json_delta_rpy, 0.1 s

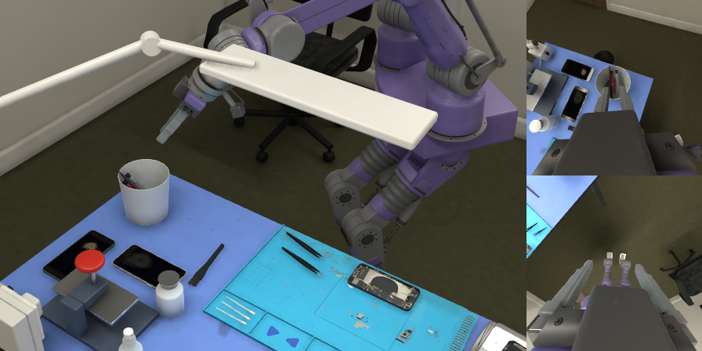R 409 62 1154, 0 0 -100, 0 -100 0, 80. L 674 336 968, 54 -19 -82, -33 -94 0, 18. Camera 745 1462 1730, -19 -77 -61, -98 21 4

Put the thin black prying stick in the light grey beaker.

{"done": true}
